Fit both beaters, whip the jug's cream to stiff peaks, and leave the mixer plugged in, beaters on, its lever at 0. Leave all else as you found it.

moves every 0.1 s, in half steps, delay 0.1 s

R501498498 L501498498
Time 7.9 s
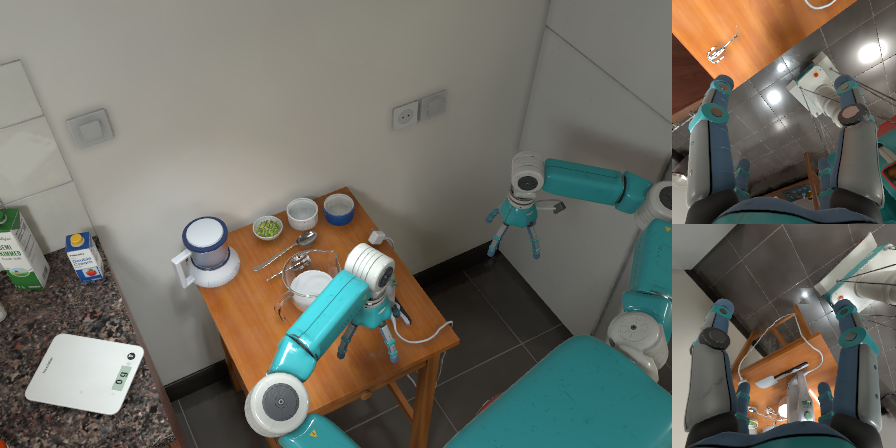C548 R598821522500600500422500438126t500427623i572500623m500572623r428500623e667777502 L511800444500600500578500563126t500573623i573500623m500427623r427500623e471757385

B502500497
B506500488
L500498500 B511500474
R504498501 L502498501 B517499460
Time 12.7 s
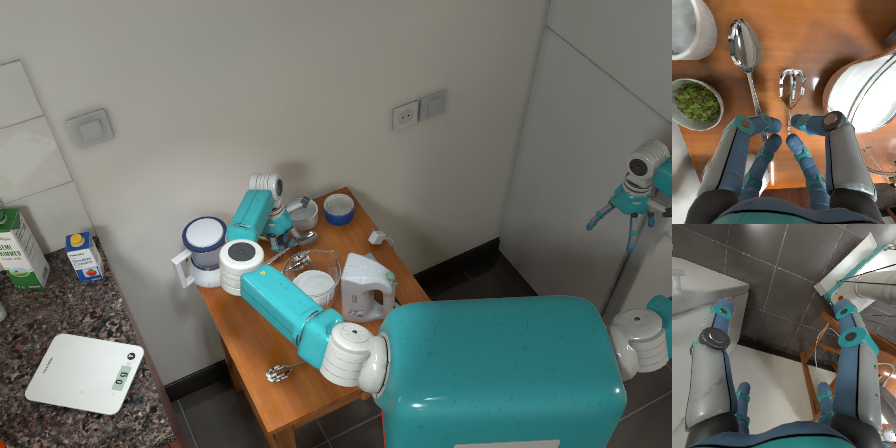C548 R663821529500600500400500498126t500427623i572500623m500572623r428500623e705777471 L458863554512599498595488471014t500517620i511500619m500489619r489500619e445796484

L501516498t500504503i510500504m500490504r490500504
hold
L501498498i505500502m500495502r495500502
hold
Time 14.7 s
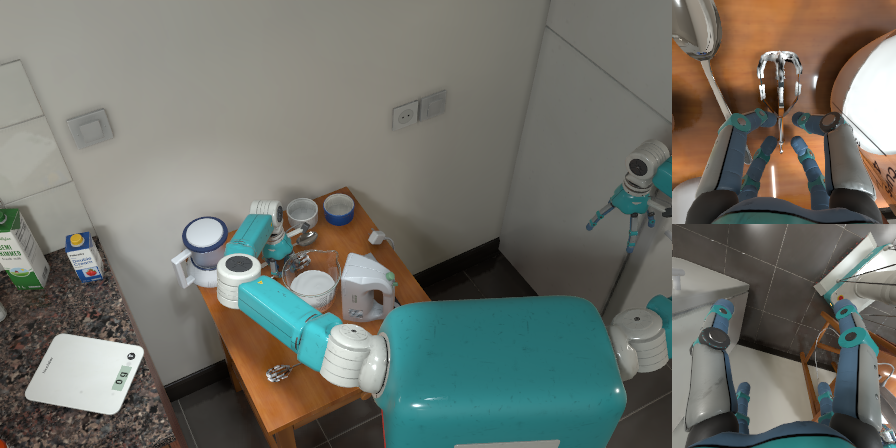C548 R663821529500600500400500498126t500427623i572500623m500572623r428500623e705777471 L458878548512599497594488468028t500521623i520500623m500480623r480500623e442802480

hold
hold
L501496498
hold
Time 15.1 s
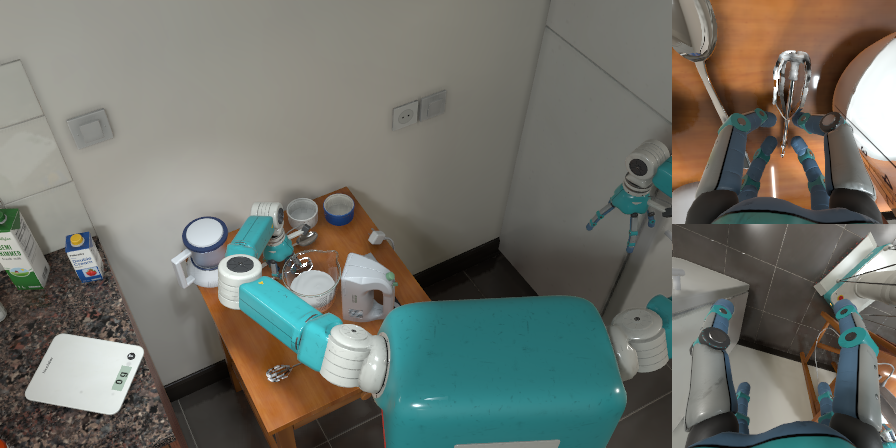C548 R663820529500600500400500498126t500427623i572500623m500572623r428500623e705777471 L458879548512599497594488468028t500521623i520500623m500480623r480500623e442803481

L501500498
L501504498
L500506500
L498506499
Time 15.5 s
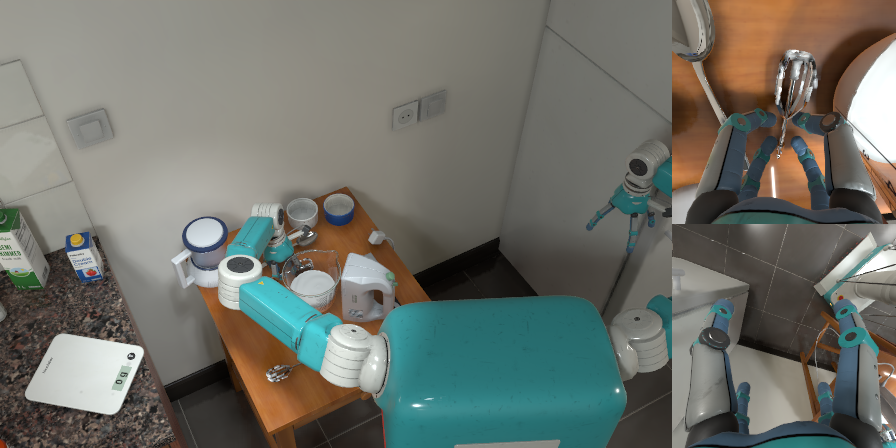C548 R663820529500600500400500498126t500427623i572500623m500572623r428500623e705777471 L458880548512599497594488468028t500521623i520500623m500480623r480500623e443803481

L499508497
L501508498
L501508498
L501496498
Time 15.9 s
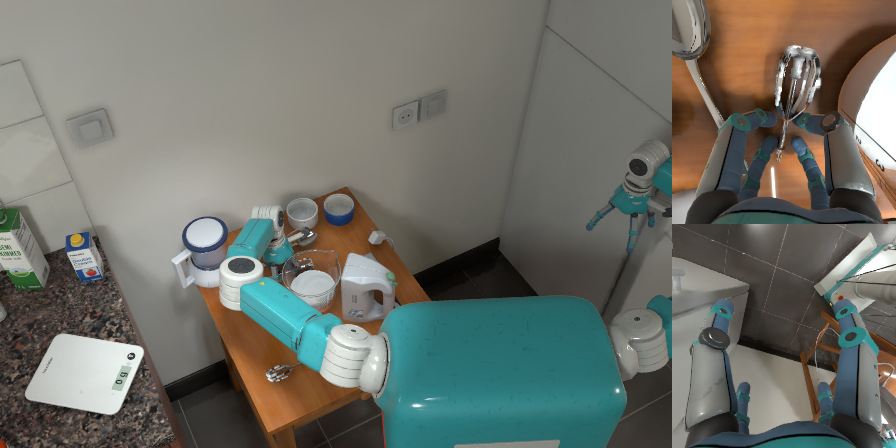C548 R663820529500600500400500498126t500427623i572500623m500572623r428500623e705777471 L458882548511599498594488468027t500521623i520500623m500481622r480500623e443805481

hold
Lm500499501
hold
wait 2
L502496501500508500500t500497500i497500500m500503500r503500500
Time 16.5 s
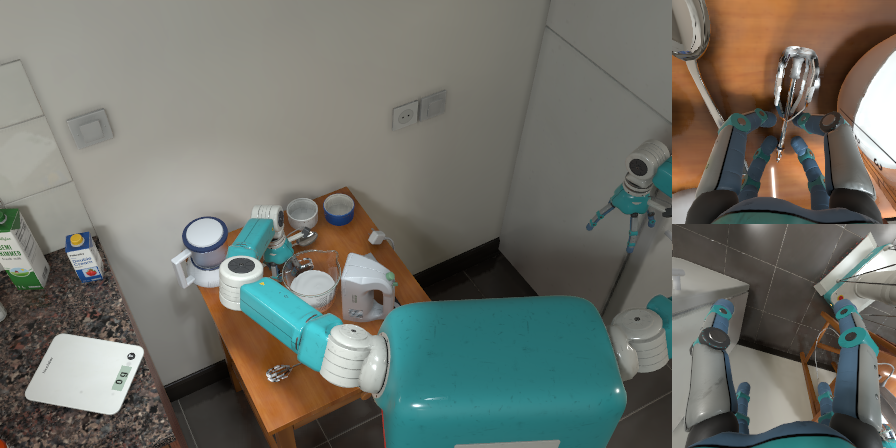C548 R663820529500600500400500498126t500427623i572500623m500572623r428500623e705777471 L458882548512599497594488468028t500521623i520500623m500480623r480500623e443804481

L504496501500514500500t500495500i495500500m500505500r505500500
L504494501500516500500t500495500m500505500
L504494501500514500500t500495500i495500500m500506500r505500500
L502494501500510500500t500495500i495500500m500506500r505500500
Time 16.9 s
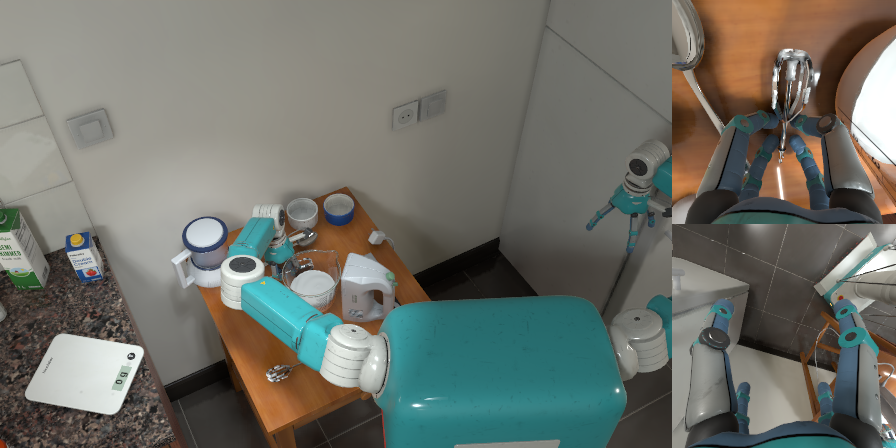C548 R663821529500600500400500498126t500427623i572500623m500572623r428500623e705777471 L458882548511599496591488460020t500517623i517500623m500483623r483500623e444804482

Lt500495500i495500500m500506500r505500500
Lt500495500i495500500m500506500r505500500
Lt500495500i495500500m500506500r505500500
Lt500499500i495500500m500502499r505500500
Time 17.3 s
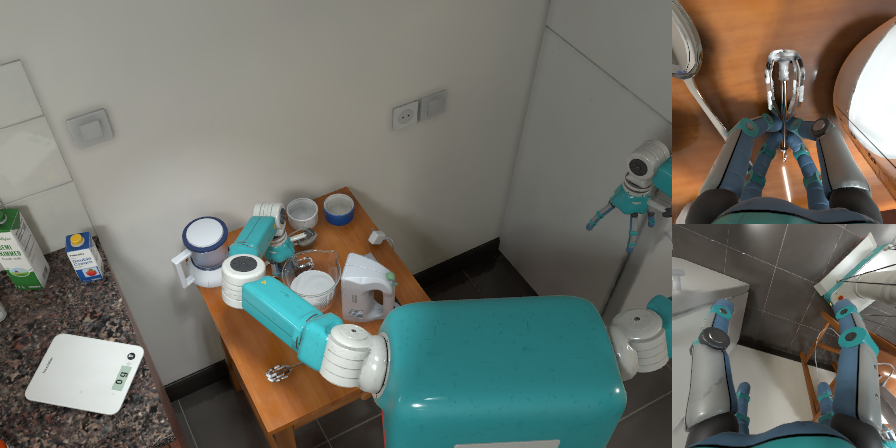C548 R663820529500600500400500498126t500427623i572500623m500572623r428500623e705777471 L459881548511599496589488456009t500512623i512500623m500489624r488500623e444804482

Lt500493497i490500495m500511494r510500495
Lt500482487i474500481m500527479r526500481
Lt500472477i464500464m500538464r536500464
Lt500476480i468500469m500533469r533500469
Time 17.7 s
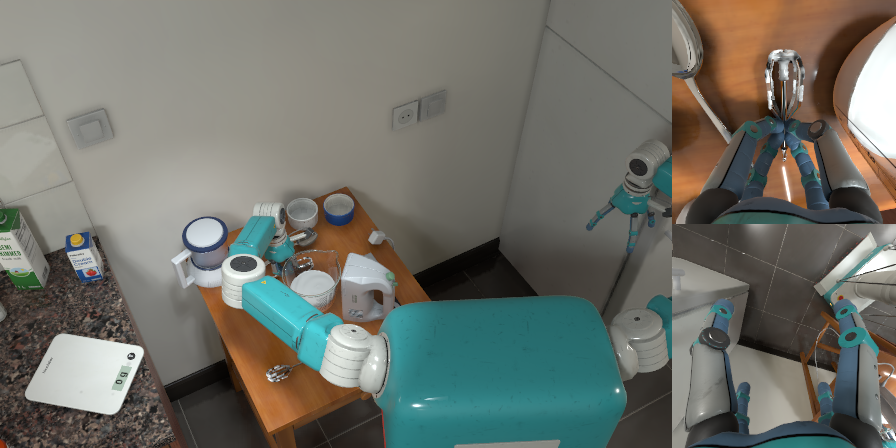C548 R663821529500600500400500498126t500427623i572500623m500572623r428500623e705777471 L459881548511599496589488456000t500507621i507500622m500493622r492500622e444804482

Lt500479484i469500473m500533471r531500472
Lt500479484i469500472m500533470r532500471
Lt500478482i468500470m500534468r533500469
Li468500469r533500468
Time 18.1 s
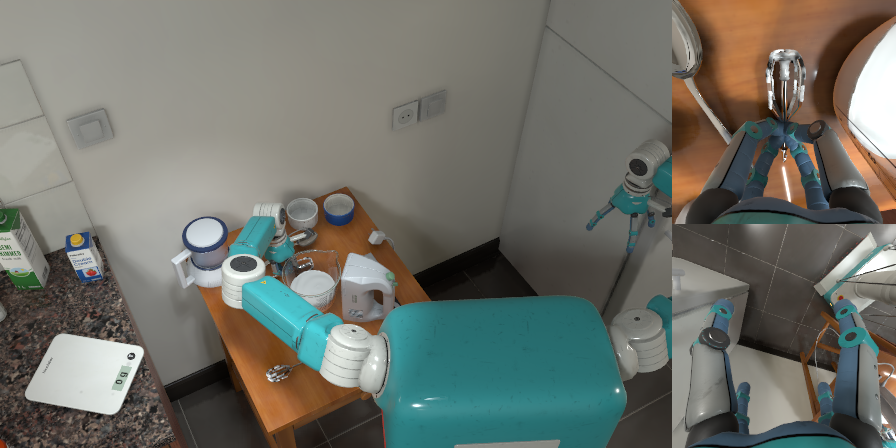C548 R663821529500600500400500498126t500427623i572500623m500572623r428500623e705777471 L459881548511599496589488456000t500506621i507500621m500494622r493500622e444804482

Lt500477482i467500469m500535467r534500468
R498498499t500504500i496500500m500496500r504500500 L500494500
R489500501506496502500t500512500i488500500m500488500r512500500 L497482501t500476480i466500467m500535465r534500466
R476504503511490504500 L497462503i466500466m500536464r535500465
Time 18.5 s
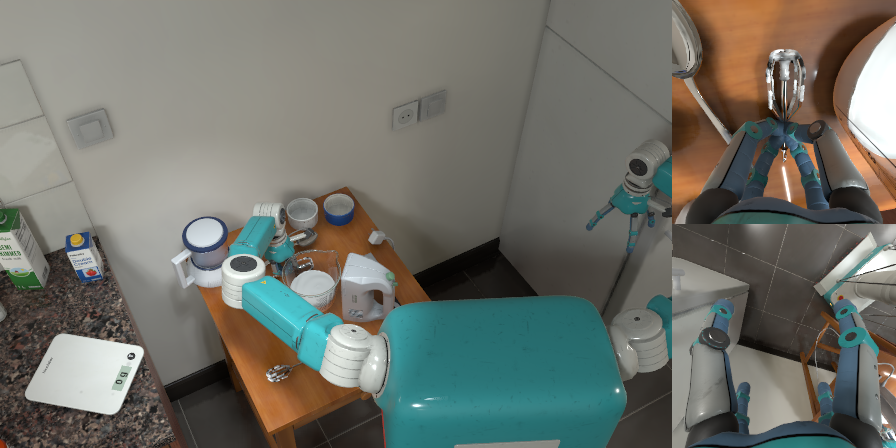C548 R663821529500600500400500498126t500428623i572500623m500572623r428500623e705778471 L459881548511599496589488456000t500506621i507500621m500494622r493500622e444804482

R461508504517484505500t500510499i490500499m500490499r510500499 L496436505
R445512508525478508500t500507499i490500499m500490499r510500499 L498414508
R426518514533470508500t500506500i496500500m500496500r504500500 L496398511
R410524518541464511500t500505500i495500500m500495500r505500500 L496390511500498500500
